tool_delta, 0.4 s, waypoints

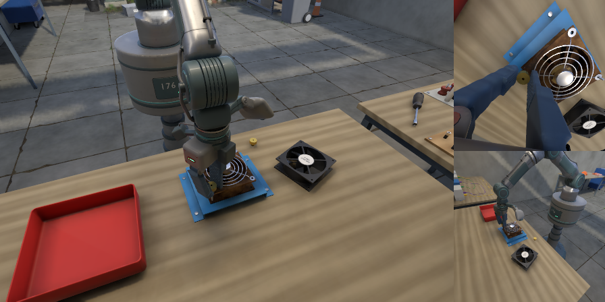R -25 423 342, 0 100 -1, 60 0 80, 22. Camera 503, 0 68 73, 100 -1 0

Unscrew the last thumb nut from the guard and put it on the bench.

R510497500499501389478
